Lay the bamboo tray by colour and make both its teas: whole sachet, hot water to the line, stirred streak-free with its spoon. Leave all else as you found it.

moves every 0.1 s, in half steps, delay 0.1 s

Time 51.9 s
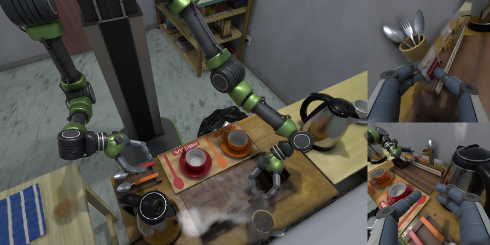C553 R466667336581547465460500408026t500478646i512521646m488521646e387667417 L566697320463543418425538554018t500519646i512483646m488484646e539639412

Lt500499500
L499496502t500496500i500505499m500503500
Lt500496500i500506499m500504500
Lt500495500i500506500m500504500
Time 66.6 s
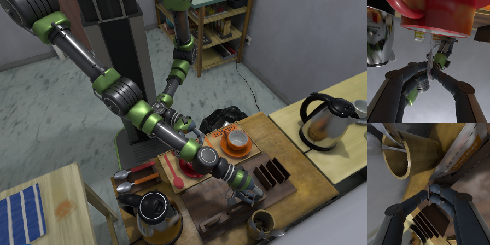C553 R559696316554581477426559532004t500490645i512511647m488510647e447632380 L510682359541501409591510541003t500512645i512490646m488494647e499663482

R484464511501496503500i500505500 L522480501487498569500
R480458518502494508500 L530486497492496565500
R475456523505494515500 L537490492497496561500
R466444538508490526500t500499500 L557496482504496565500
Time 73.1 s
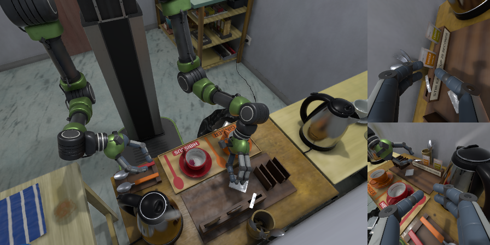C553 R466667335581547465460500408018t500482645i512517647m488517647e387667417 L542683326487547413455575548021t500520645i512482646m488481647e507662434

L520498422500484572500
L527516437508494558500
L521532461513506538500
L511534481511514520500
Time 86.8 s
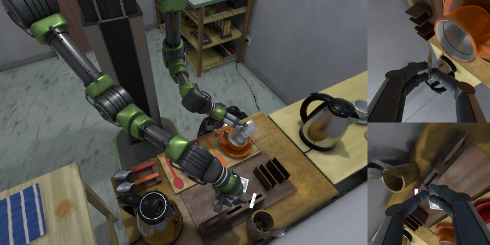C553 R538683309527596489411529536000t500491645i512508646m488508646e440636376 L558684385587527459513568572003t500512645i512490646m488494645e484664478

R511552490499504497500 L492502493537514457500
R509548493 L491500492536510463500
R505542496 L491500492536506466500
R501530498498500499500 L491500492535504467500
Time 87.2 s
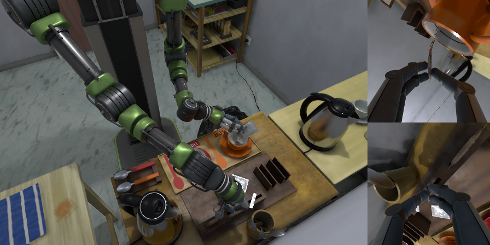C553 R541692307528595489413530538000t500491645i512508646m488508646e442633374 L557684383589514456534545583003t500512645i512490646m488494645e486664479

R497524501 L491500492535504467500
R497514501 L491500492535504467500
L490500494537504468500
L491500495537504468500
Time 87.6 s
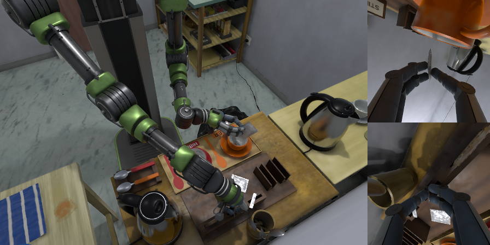C553 R541696307528595488413531538000t500491645i512508646m488508646e443631373 L555684382589507456542519588003t500512645i512490646m488494645e488665476

L492500493536504470500
L492500493530504473500
L493500496524502479500
L494500499515502486500
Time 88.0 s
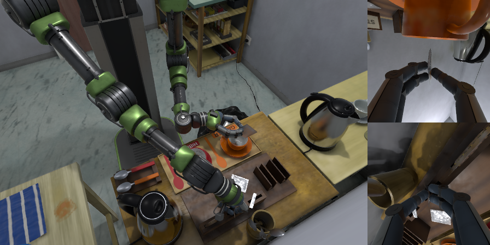C553 R541697306528595488413531538000t500491645i512508646m488508646e444631373 L554684381589501454546494589003t500512645i512490646m488494645e488665474

hold
L497498501
hold
hold
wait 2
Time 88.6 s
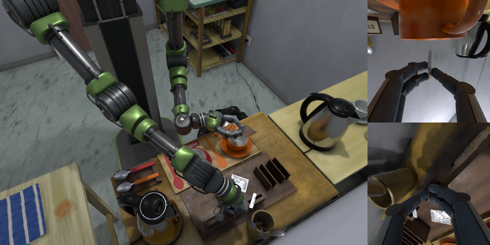C553 R541697306528595488413531538000t500491645i512508646m488508646e444631373 L554684380589499454546488588003t500512645i512490646m488494645e488665474

Rt500501500i500499500m500499500 L501496503493498505500
Rt500499500i500499500m500499500 L501492505484498511500
Rt500498500i500501500m500502500 L502486508472498521500
R496496502t500497500i500503500m500503500 L503482511459498530500
R494482503t500496500i500505500m500505500 L505478512448498537500
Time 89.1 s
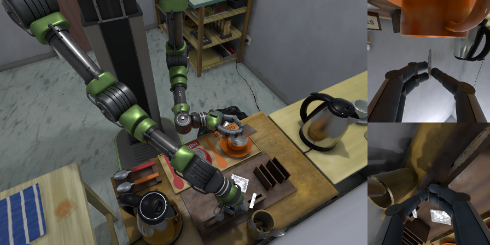C553 R541697306528595488413531538001t500490645i512508647m488508646e444631373 L555683381589501455545497589003t500512645i512490646m488494645e488665475

R491468507t500493500i500508500m500507500 L506476510440498543500
R483452518501496503500m500506500 L499478497442502552500
R471442534501492505500 L490482478450508561500
R454424554502486508500 L476490446465518568500
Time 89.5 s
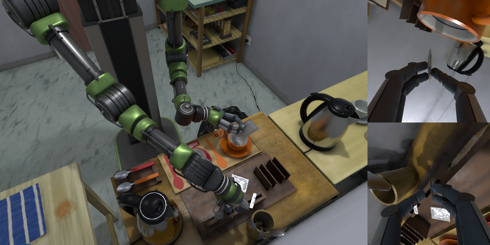C553 R540693307528595488412531537014t500484645i512515647m488514646e442634375 L556680382589508454541535584003t500512645i512490646m488494645e487664478

R440412571503480511500 L463496420477528570500
R425406581500472512500m500501500 L454502404485536573500
R411410585494464510500 L452504396490540573500
R390434577480452507500 L452506396491540574500t500496499i500501500m500503499
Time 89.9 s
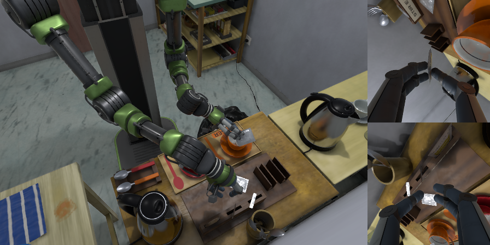C553 R531679318524597491408526528017t500482645i512517647m488516646e435643381 L551680371574532441530563572003t500512645i512490646m488494645e486665475

R372458569465442500500 L453506394491540574500
R358478560454436496500 L453506394491540574500
R353486557448434493500 L453510394492540572500
R349488555444434493500 L458532401497536568500i500503499
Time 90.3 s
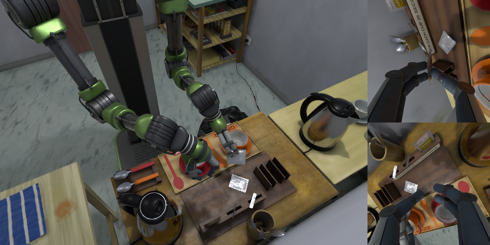C553 R512670329526595482404526496018t500482645i512517647m488517646e420656390 L543682353540553426515576563003t500512645i512490646m488494646e489667460

R348490554444434493500 L467560411507530560500
R345490555445438491500 L480586435515520541500
R345492551446442489500 L492598458522512522500
R347496531449448489500 L498590480520504509500
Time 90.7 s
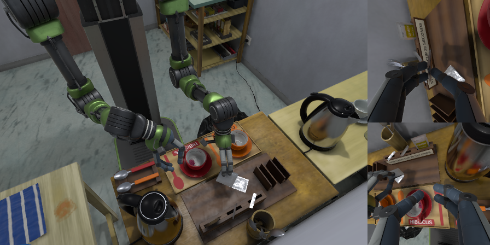C553 R487668338540585466414522453018t500482645i512517647m488517646e399665406 L536691337506563422499578563003t500512645i512490646m488494646e497666444

R354502505450454487500 L500574493515502502500
R364510462455464483500 L499556497509500501500
R377520425457470479500 L500544500
R383526399460476474500 L500528500
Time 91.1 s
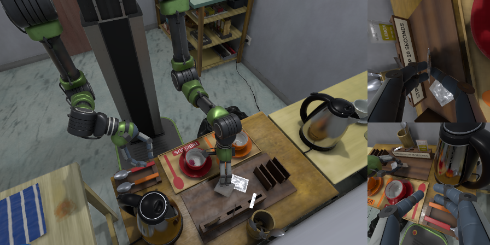C553 R463668340557570457432510427018t500482645i512517647m488517646e385667422 L536705335502570429498571570003t500512645i512490646m488494646e499665439

R386528389460478470500
R392526395465482465500
R402522406467484465500 L499500502
R421518426474488469500 Lt500494497i500501500m500504499
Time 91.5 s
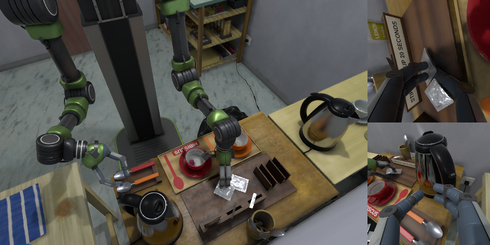C553 R445672323573548452444503417018t500482645i512517647m488517646e386667418 L536708334502571429498571570004t500513645i512491646m488493646e499665439

R441514447481492477500
R466508471489496487500
hold
hold
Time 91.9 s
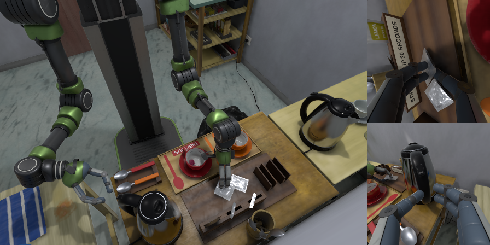C553 R434674312583530452450501413018t500482645i512517647m488517646e385666409 L536708334502570429498571570004t500513645i512490646m488493646e499665439

R500498500
hold
hold
hold
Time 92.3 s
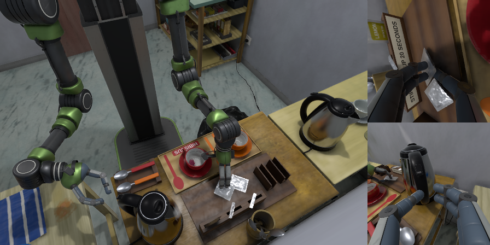C553 R433674311583529452450500413018t500482645i512517647m488517646e385666409 L536708334502570429498571570004t500513645i512490646m488493646e499665439

hold
R502500501 L502500501
hold
hold
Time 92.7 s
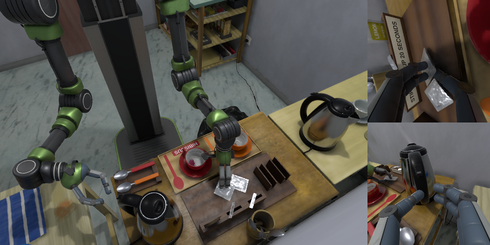C553 R433674311583530452450500414018t500482645i512517647m488517646e385666409 L536708334502570429498571570004t500513645i512490646m488493646e499665439

L502500501
hold
hold
R501498503 Lt500497499i500501500m500503499
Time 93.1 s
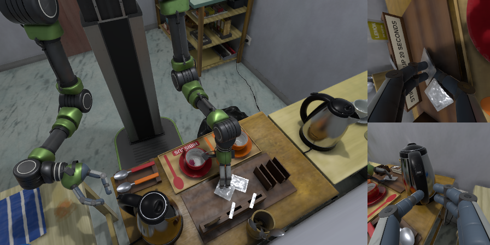C553 R434675311583530452450500414018t500482645i512517647m488517646e385666409 L536708334502570429498571570004t500513645i512490646m488493646e499665439

Lt500499500i500501500m500501500
Lt500502500i500498500m500498500
Lt500503500i500497500m500497500
Lt500504500i500495500m500496500
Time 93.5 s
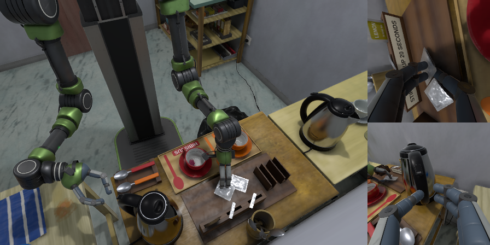C553 R434675311583530452450500414018t500482645i512517647m488517646e385666409 L536709334502571429498571570006t500514645i512490647m488493646e499665439

Lt500508500i500491500m500489500
Lt500506500i500491500m500488500
hold
Lt500503500
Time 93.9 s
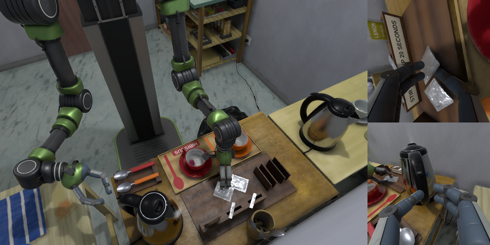C553 R434675311583530452450500414018t500482645i512517647m488517646e385666409 L536709334502571429498571571020t500520645i512482647m488484646e499665439

Lt500504501
hold
Lt500504501
L499496506t500505501
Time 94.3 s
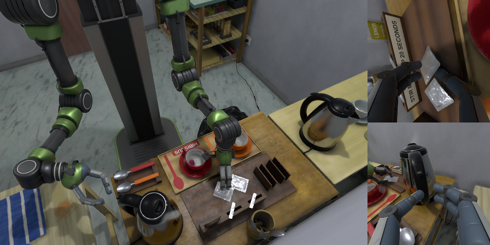C553 R434675311583530452450500414018t500482645i512517647m488517646e385666409 L536708334502571429498571571025t500521645i512479647m488479646e499665439

L498486515
L500476521t500505501
L500464523
L500450521t500499500
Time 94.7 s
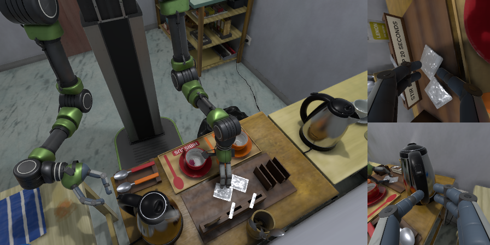C553 R434675311583530452450500414018t500482645i512517647m488517646e385666409 L536707336502571429498571571029t500525646i512479647m488479646e498665440

L498434515t500497500
L510422515494492503500
L531420523485478510500
L555436537476460516500
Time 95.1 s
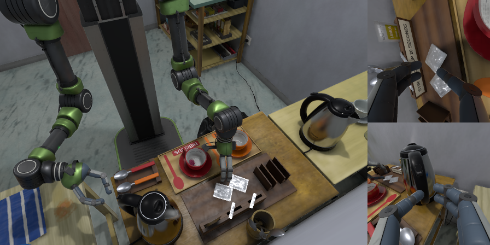C553 R434675311583530452450500414018t500482645i512517647m488517646e385666409 L536697339502570429497571570027t500523646i512479647m488479646e498665441

L575460546473446526500
L586480551474438536500
L592492552477436542500
L595494551482436547500
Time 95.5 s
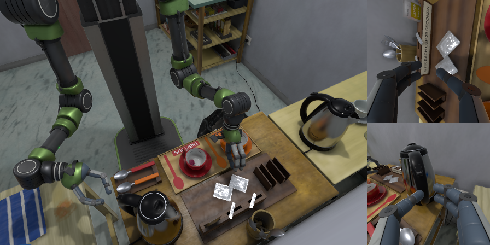C553 R434674311583529452450500414018t500482645i512517647m488517646e385666409 L547689345514561422470578556027t500523646i512479647m488479646e498666446

L596496554483438548500
L596494554485438549500
L598494555484440551500
L599492553483440553500
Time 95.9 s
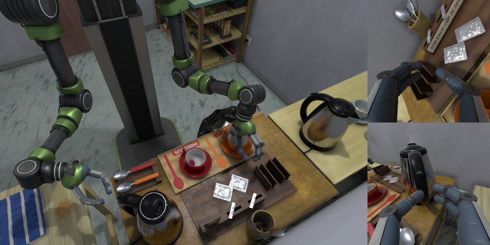C553 R434675311583530452450500414018t500482645i512517647m488517646e385666409 L564688353526559423434568530027t500523646i512479647m488479646e500666448

L599492553484442555500
L600492554485444556500
L600492554486448559500
L597492552491458559500
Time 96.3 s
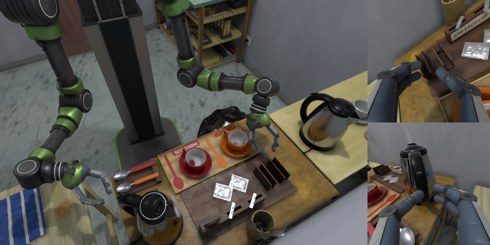C553 R434675311583530452450500414018t500482645i512517647m488517646e385666409 L581687362532561428410544498027t500523646i512479647m488479646e507665447

L587494546495470560500
L572492540499484553500
L553494529504492541500
L533494519503496527500
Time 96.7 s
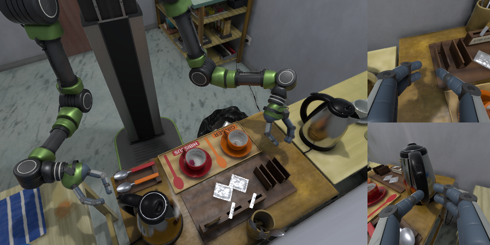C553 R434674311583530452450500414018t500482645i512517647m488517646e385666409 L596686370524569431403511477027t500523646i512479647m488479646e521661445

L516496509
L504496505501500505500
hold
hold
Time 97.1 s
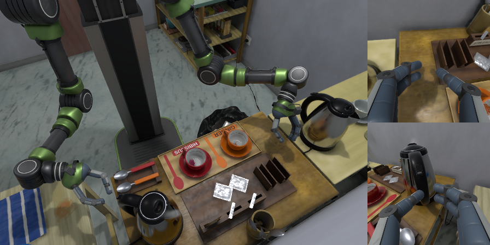C553 R434674311583530452450500414018t500482645i512517647m488517646e385666409 L600686372517572433403500476027t500523646i512479647m488479646e527658444

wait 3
R497500501 L497498501
hold
hold
R496498502 L497498501 B499496503
B497485512
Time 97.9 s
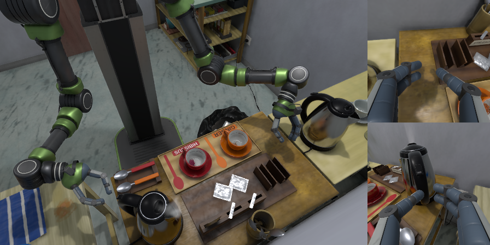C553 R434675311583530452450500414018t500482645i512517647m488517646e385666409 L600686372516572433403500476027t500523646i512479647m488479646e528658444

B495470525
B493456536
B491446543
B490442547
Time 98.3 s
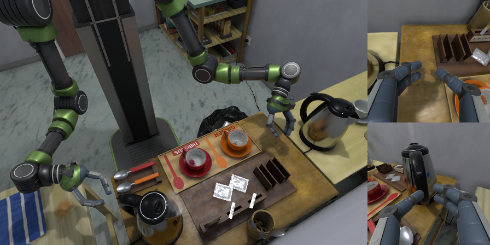C553 R433674310585530457455500411018t500482645i512517647m488517646e378666404 L595686381520572434405499470027t500523646i512479647m488479646e517658448

B491443546
R504500501 B492451540
B494463531
B497479518
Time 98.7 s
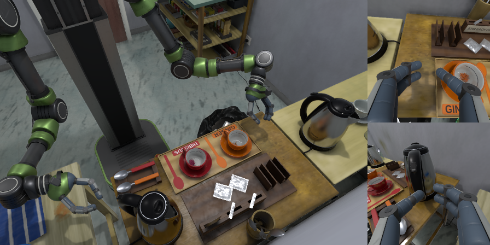C553 R427674306590529469467500406018t500482645i512517647m488517646e362666393 L579685397529572437409500458027t500523646i512479647m488479646e495658454

hold
hold
hold
hold
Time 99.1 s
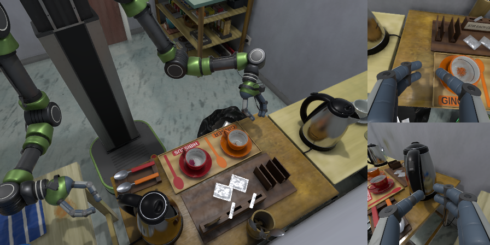C553 R428675305591530472470500405018t500482645i512517647m488517646e359666389 L576686401531572438411500455027t500523646i512479647m488479646e490658455

hold
hold
hold
hold
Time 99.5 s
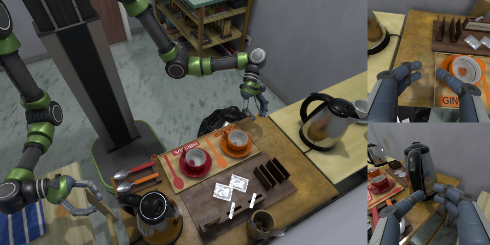C553 R428675305591530471470500405018t500482645i512517647m488517646e359666390 L576686401531572438411500455027t500523646i512479647m488479646e490658455

hold
hold
hold
hold
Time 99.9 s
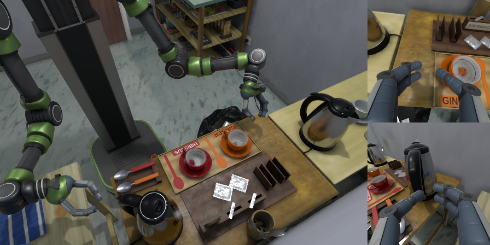C553 R428675305591530471470500405018t500482645i512517647m488517646e359666389 L576686401531572438411500455027t500523646i512479647m488479646e490658455

Rt500482500i500482493m500516500
Rt500471502i500478490m500523503
Rt500466503i500479490m500525503
Rt500469499i500484489m500525500
